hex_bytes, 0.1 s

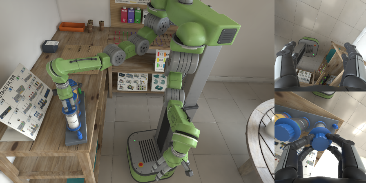R -318 734 642, 0 100 0, 48 0 -87, 28, tips 18 -22 146, 18 22 145, -18 23 146, -18 -23 145. L 200 743 327, 0 100 0, -92 0 -40, 126, tips 18 74 147, 18 -74 147, -18 -74 147, -18 74 147. Base. Camera 965, 5 68 73, 100 -8 0

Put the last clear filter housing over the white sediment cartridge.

8068018018017FD81CE5E80981A7F18007DA7DA8007CF7E08008277E7800804801800800800000800800800800800800800800800800800800800800800
